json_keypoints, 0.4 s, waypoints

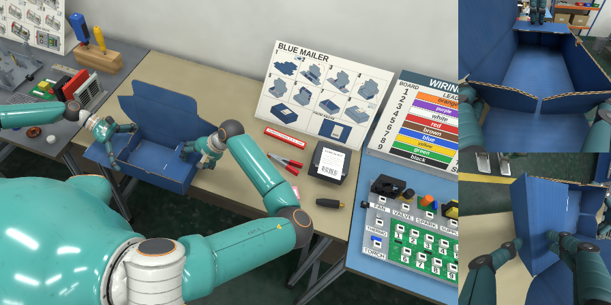R 454 -99 877, -1 52 -86, -1 86 52, 39, tips 0 -28 146, 12 26 146, -12 30 148. L 446 123 834, 3 -88 -47, -100 -3 0, 126, tips 0 95 131, 12 -84 140, -12 -81 142. Base. Camera -74 -380 1734, 57 17 -80, 36 -93 5
{"right": {"points": [455.0, -161.2, 980.2, 454.1, -124.6, 862.3, 453.3, -74.2, 892.6], "thumb": [0.0, -27.8, 145.6], "index": [11.5, 26.1, 146.0], "middle": [-11.5, 30.2, 148.1]}, "left": {"points": [442.7, 228.5, 890.8, 373.1, 120.2, 834.6, 519.1, 125.2, 834.0], "thumb": [0.0, 95.4, 130.9], "index": [11.5, -83.6, 139.6], "middle": [-11.5, -80.8, 141.7]}, "base": [0.0, 0.0, 0.000]}

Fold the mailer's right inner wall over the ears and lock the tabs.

{"right": {"points": [455.5, -131.0, 975.9, 454.4, -117.2, 854.3, 453.8, -71.1, 869.1], "thumb": [0.0, -21.6, 143.6], "index": [11.5, 22.2, 145.2], "middle": [-11.5, 22.0, 145.2]}, "left": {"points": [442.2, 229.3, 887.7, 372.1, 121.2, 831.7, 518.1, 125.5, 831.0], "thumb": [0.0, 82.8, 139.1], "index": [11.5, -74.4, 144.1], "middle": [-11.5, -71.6, 145.8]}, "base": [-0.1, 0.1, 0.000]}
